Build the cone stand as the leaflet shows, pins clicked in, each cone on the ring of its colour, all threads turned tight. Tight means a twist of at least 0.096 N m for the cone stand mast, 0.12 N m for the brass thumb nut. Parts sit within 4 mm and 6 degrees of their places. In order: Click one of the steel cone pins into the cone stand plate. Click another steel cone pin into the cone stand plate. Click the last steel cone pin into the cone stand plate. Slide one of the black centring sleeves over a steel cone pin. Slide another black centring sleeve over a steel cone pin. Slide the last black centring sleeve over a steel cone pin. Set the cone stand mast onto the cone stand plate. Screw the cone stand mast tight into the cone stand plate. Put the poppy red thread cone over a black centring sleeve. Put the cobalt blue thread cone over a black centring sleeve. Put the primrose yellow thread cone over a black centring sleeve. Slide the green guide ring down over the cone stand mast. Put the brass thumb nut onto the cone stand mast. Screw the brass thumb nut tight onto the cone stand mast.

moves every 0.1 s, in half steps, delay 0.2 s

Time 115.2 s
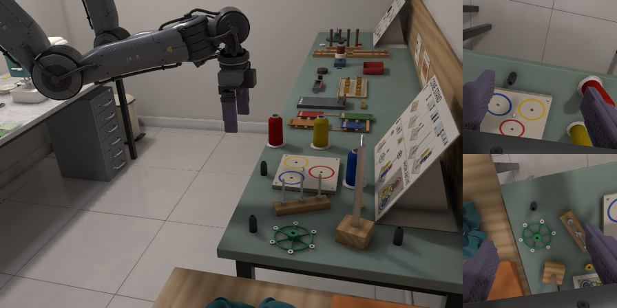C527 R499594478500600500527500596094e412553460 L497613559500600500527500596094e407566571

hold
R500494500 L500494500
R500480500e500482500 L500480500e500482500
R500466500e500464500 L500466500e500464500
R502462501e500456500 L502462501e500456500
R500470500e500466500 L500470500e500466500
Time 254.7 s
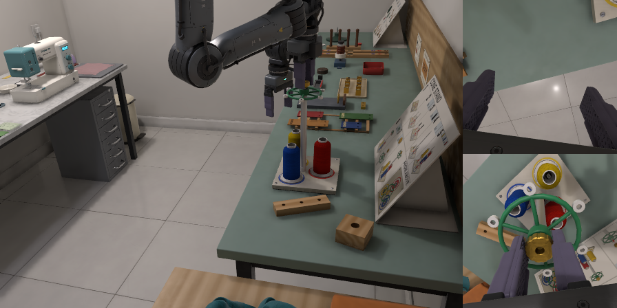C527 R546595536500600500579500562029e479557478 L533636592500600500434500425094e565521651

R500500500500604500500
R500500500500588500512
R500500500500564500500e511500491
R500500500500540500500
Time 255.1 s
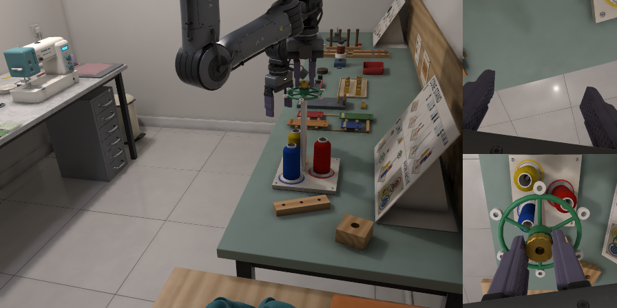C527 R546595536500600500598500482029e484558472 L533636592500600500434500425094e565521651

R500500500500518500500
hold
hold
hold
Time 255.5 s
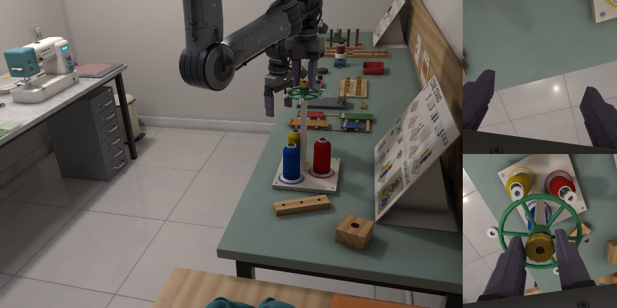C527 R546595536500600500587500450041e486558471 L533636592500600500434500425094e565521651

hold
R500500500500488500500
R500500500500470500500
R500500500500444500500
R500500500500422500500
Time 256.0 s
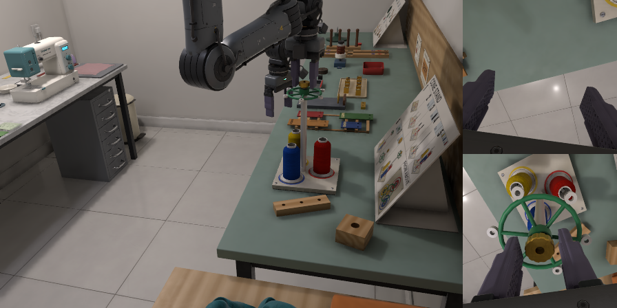C527 R546595536500600500588500453041e485558471 L533636592500600500434500425094e565521651

R500500500500404500500
R500500500500390500500e476500527
R500500500500384500500
R500500500500384500500
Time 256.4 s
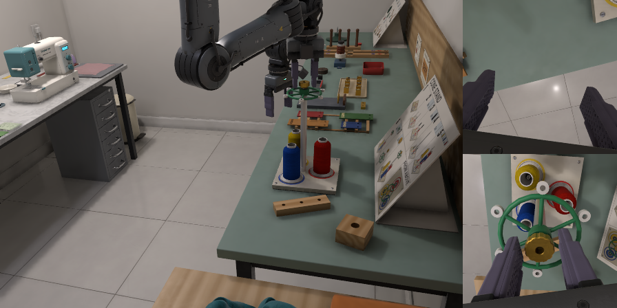C527 R546595536500600500600500508041e482558474 L533636592500600500434500425094e565521651

R500500500500384500500
R500500500500384500500e483496533
R500500500500384500500
R500500500500386500500
